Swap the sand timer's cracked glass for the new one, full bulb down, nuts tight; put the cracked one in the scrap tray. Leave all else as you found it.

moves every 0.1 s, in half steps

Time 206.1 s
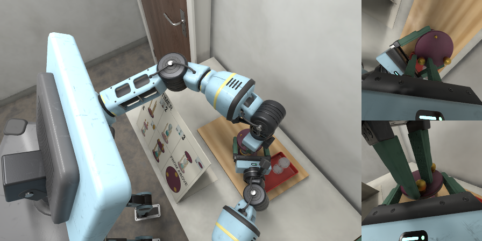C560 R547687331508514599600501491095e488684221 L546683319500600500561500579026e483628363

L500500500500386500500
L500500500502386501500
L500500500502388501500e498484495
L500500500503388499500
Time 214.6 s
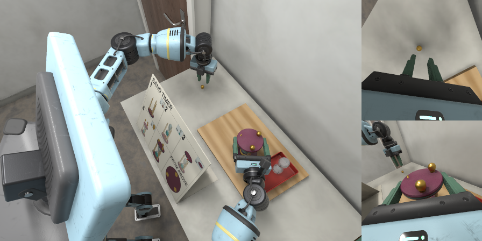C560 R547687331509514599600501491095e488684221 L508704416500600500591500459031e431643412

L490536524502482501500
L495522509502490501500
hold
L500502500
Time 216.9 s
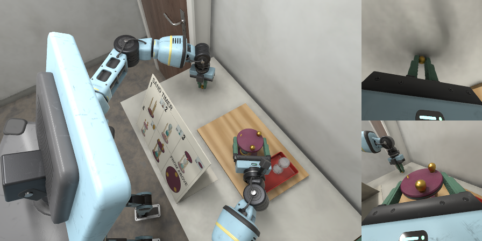C560 R547687331508514599600501491095e488684221 L507718419501600500594499467016e432646412

L503452495500468500500
L505430487500438500500
L509416473499416502500
L514412460501406503500
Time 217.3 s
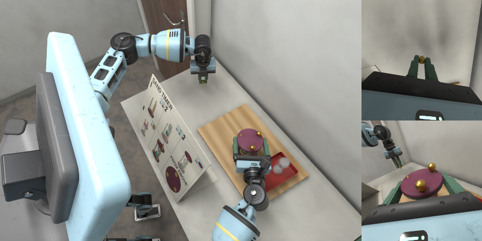C560 R547687331508514599600501491095e488684221 L508704416501600499600499508016e431643412

L520418449502406501500
L523424442500406500500e520472492
L525432434500404500500
L525436430500404500500
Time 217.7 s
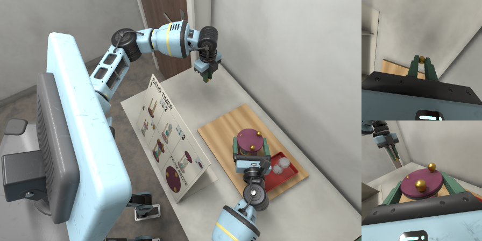C560 R547687331509514599600501491095e488684221 L513687404500600500570500572016e436637410

L527442426500406500500
L529448423500406500500
L528452420500406500500e547472475
L529456418500408500500e548470473
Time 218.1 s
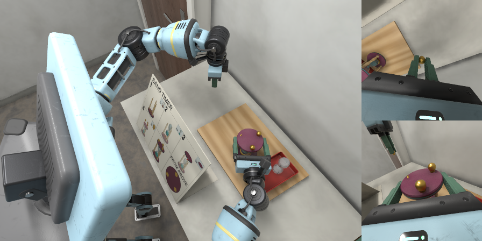C560 R547687331508514599600501491095e488684221 L519675386500600500505500600016e445632406

L530462416500408500500e547470466
L531466415500406500500e551458459
L533468416500406500500e547458457
L532474413500404500500
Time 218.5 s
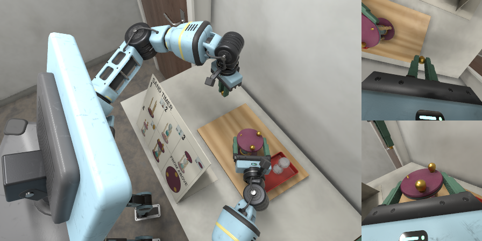C560 R547687331509513599600501491095e488684221 L526667368500600500439500579016e455624397

L533482411500406500500
L535490406500404500500
L535500406500402500500
L533516407501400498500e547484439
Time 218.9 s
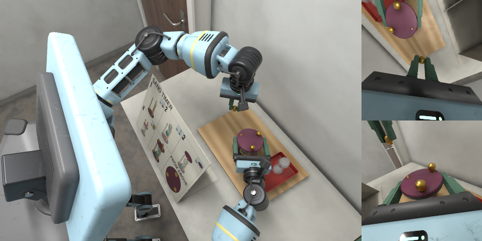C560 R547687331509514599600501491095e488684221 L533665347500600500402500518016e467620385

L528534420501406498500
L521550439500414500500
L513554462500430500500
L507542483500452500500
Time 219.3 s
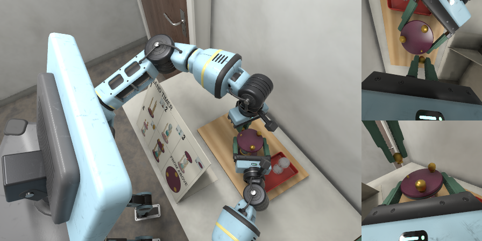C560 R547687331508514599600501491095e488684221 L538674333499600501410500456016e474621376

L503524495498474499500
hold
L499502502500498500500
hold
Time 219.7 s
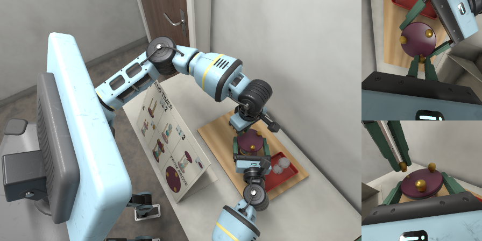C560 R547687331508514599600501491095e488684221 L538678332500600500416500445016e475622376

hold
L500506500
L502514501501500498500
L502518501
L500516500
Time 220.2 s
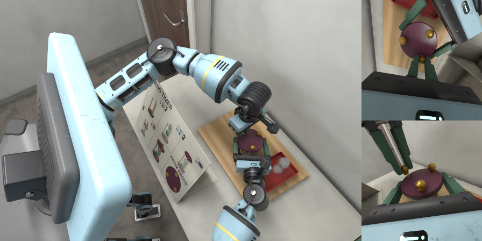C560 R547687331509514599600501491095e488684221 L539680333500600500416500445016e475623376

L500514500
L500512500500508500500
L498508499500550500500
L499506497500594500500
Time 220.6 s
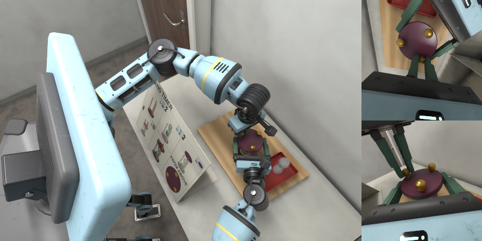C560 R547687331509514599600500491095e488684221 L539682333501600500409501459016e475625376

L499506497499614502500
L499506497499618502500
L497506496499618502500e498508504
L497506496499620502500
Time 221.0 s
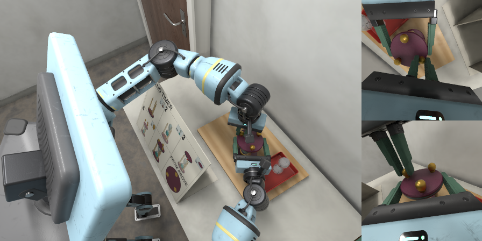C560 R547687331509514599600501491095e488684221 L539682333501600500406500533016e475627377

L496506498499618502500
L496506498499620502500
L496506498499620502500e498506504
L496506498499618502500
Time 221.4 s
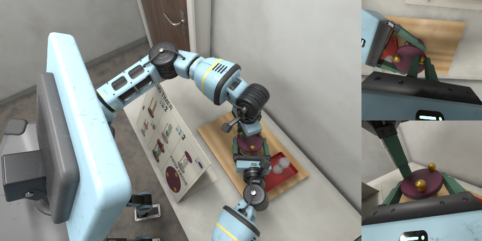C560 R547687331508514599600500492095e488684221 L538682333501600500477500597016e475628378

L496506498499620502500
L497506501499620502500
L497506501501616503500
L497506501501614503500
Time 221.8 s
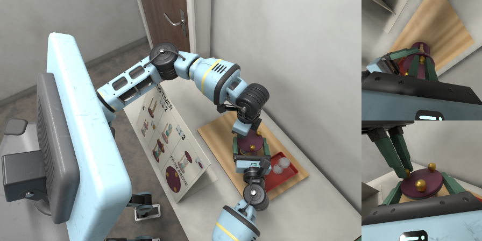C560 R546687331508514599600500492095e488684221 L538682333501600500561499579016e475630378

L497506501501612503500e500504500
L497506501499614502500
L497506501499614502500
L499506502501612503500
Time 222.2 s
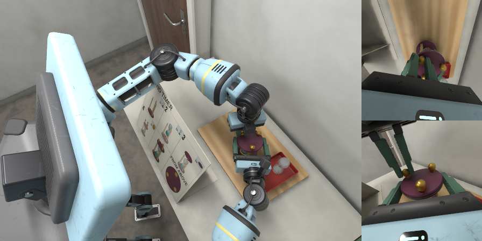C560 R547687331508514599600500491095e488684221 L538682333501600499600499506016e475632378

L499506502501612503500
L499506502501614503500e501502498
L499506502501616503500
L499506502501616503500
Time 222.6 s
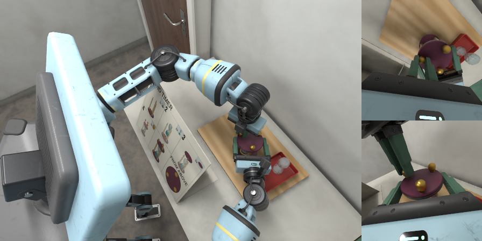C560 R547687331509514599600501491095e488684221 L538682333500600500577499437016e476632378

L499506502501618503500
L499506502500618500500
L500506500500618500500
L502506501502618501500e501500498
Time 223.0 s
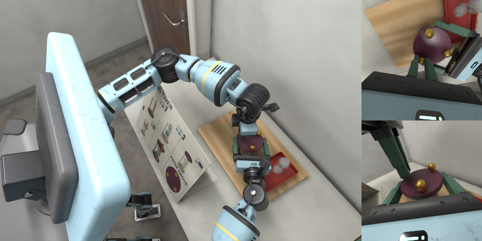C560 R547687331509514599600500491095e488684221 L538682333500600500489500401016e476634378

L502506501501588503500
L500506500500540500500
L500506500500510500500
hold
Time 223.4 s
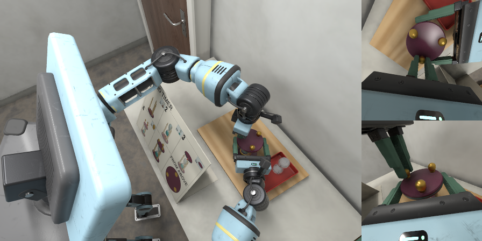C560 R547687331509514599600501491095e488684221 L538682333500600500451500413016e476634378

L500500500
hold
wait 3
L500502500500454500510
L500506500500406500500
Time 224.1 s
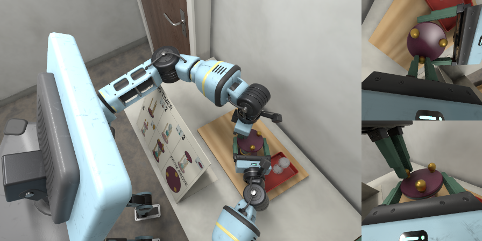C560 R547687331508514599600501491095e488684221 L538682333500600500464500407017e476634378

L500506500500390500500
L500502500500388500500
L500498500500386500500e501490498
L500498500502388501500
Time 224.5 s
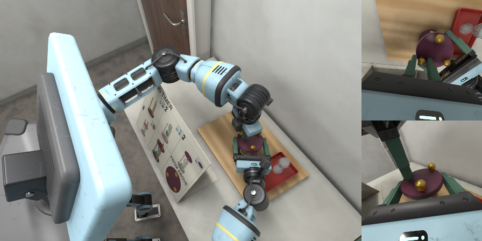C560 R547687331508514599600501491095e489684221 L539683333500600500547500412026e476633378

L500500500502388501500
L500500500500388500500
L500500500501388498500
L500500500501388498500e496492503
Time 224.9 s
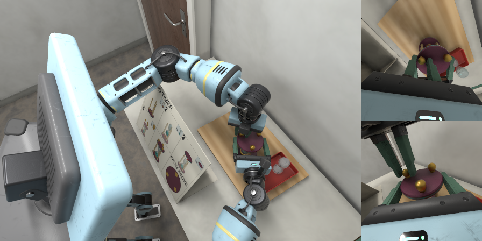C560 R547687331508514599600501491095e489684220 L539683333500600500597500477026e476633377

L500500500500388500500
L500500500500386500500
L498500499500388500500
L498500499500388500500e497488501
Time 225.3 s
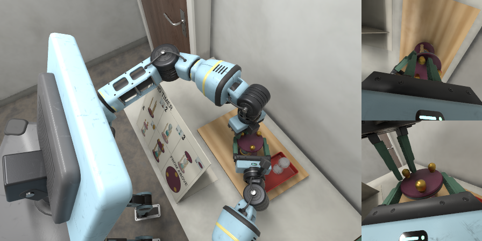C560 R547687331508514599600501491095e489684220 L539683333500600500587500549026e476631378

L499500502502388501500
L500498500503388499500
L500500500501388498500
L500500500500386500500
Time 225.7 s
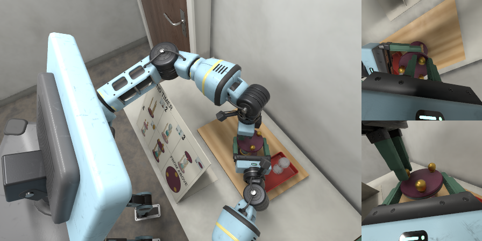C560 R547687331508514599600501491095e488684221 L538683333500600500509500600026e475629378

L500500500500388500500
L500500500500388500500
L500500500500388500500e498488499
L500500500502388501500
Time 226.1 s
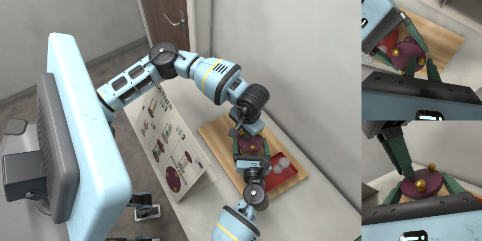C560 R547687331508514599600501491095e489684220 L538683333500600500431500573026e475628377

L498498499502386501500
L500500500501386498500
L500500500501396498484
L500500500500472500500
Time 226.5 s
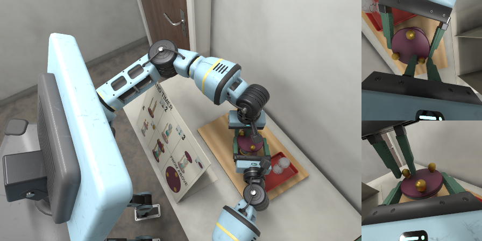C560 R547687331508514599600501491095e489684220 L538683333501600500400501497022e475626377

L500500500499564502500e501500498
L498500499499606502500
L498500499500614500500
L498500499500612500500
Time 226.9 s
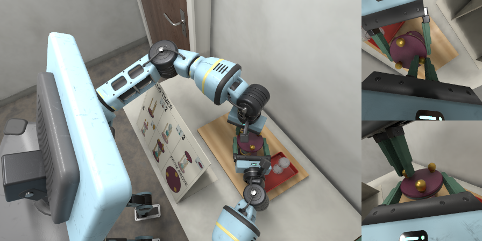C560 R547687331508514599600501492095e488684221 L538683333501600500418500558016e475627377

L500500500499612502500
L500500500499612502500
L498500499500612500500e499502502
L498500499498612499500
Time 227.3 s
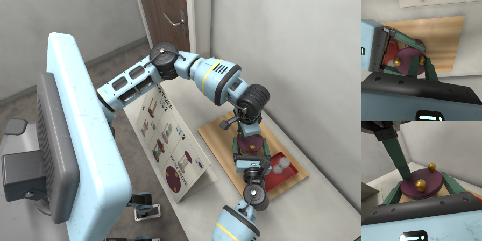C560 R547687331508514599600501492095e488684221 L538683333500600500490500600016e475629377

L498500499499612502500
L500500500499612502500
L500500500499614502500
L498500499498612499500
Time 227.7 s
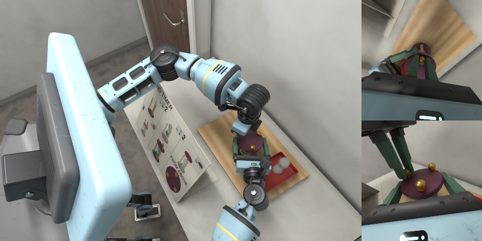C560 R547687331508514599600501492095e488684221 L538683333500600500569500573016e476631377

L498500499498612499500e498502504
L498500499499612502500
L498500499499612502500
L500500500499612502500
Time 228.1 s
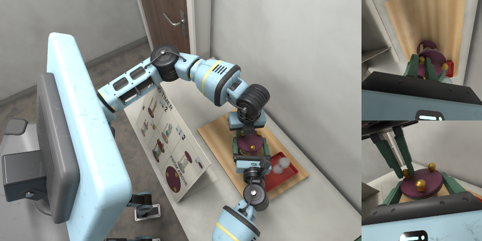C560 R547687331508514599600501492095e488684221 L538683333500600500600500507016e476632378

L500500500499612502500
L498500499500612500500e500500500
L498500499500612500500
L500500500499614502500
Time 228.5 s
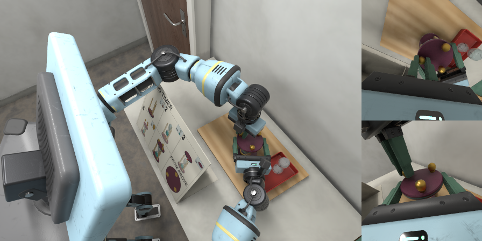C560 R546687331508514599600500492095e488684221 L538683333500600500563500422016e476633378

L500500500499612502500
L497500501500612500500
L498500499500612500500
L500500500499608502500e501498498
